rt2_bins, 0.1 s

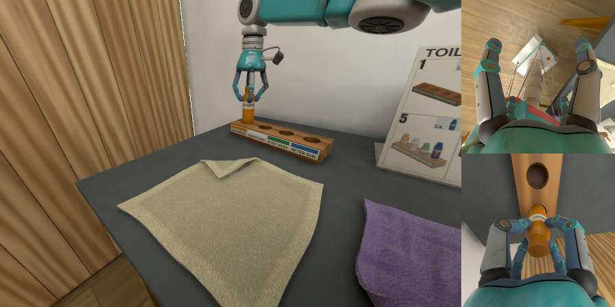R 626 -316 123, 0 2 -100, 43 90 2, 33, tips 0 -23 122, 23 0 123, 0 23 123, -22 0 123. L 286 225 186, -1 0 -100, 100 1 -1, 126, tips 0 73 123, 73 0 123, 0 -73 123, -73 0 123. Base. Head -25 28. Camera 161 -38 205, 80 -37 -46, -42 -91 0

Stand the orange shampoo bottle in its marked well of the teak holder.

0 128 128 123 128 128 128 220 128 128 128 128 128 128 128 128 128 129 128 128 128 128 128 128 128 128 0 128 128 128 128 128 128 128 128 128 128 128 128 128 128 128 128 128
